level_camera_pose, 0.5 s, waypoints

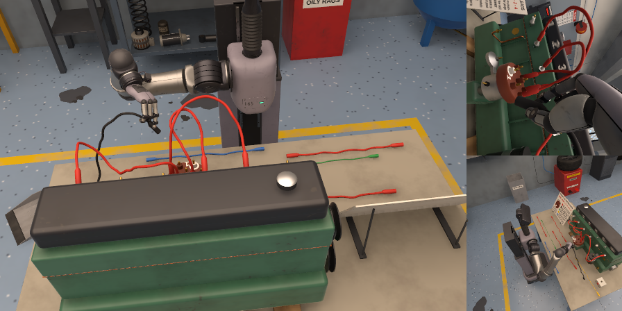R -267 785 883, 1 85 -53, 72 -38 -59, 0, tips 21 34 103, 18 56 107, 4 29 64, -8 32 86. Base. Camera 1102, -3 72 69, 100 4 0
R433696471501585447572462441000t500500500i500500500m500500500r500500500 B500500500

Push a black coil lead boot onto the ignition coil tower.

R429693475472569433585486450000t499515493i499487497m500500501r500498498
